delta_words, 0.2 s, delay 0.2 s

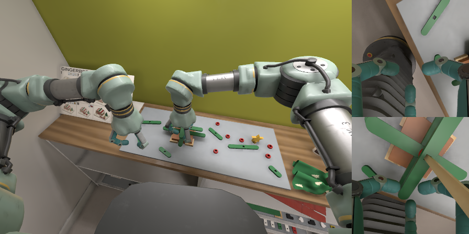R 31 477 356, 5 100 1, 97 -5 -24, 30, tips 0 -25 132, 18 11 132, -19 11 132. L -146 428 290, 0 100 0, 17 0 99, 38, tips 0 27 132, 23 -14 132, -23 -14 133. Base. Camera 567, 0 72 69, 100 0 0

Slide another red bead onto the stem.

R right 35 up 41 near 28 cw 20 tipleft 1 open 12t500496501i507504501m494503501 L right 14 up 2 away 1t500499500i501500500m500500500 B500500500
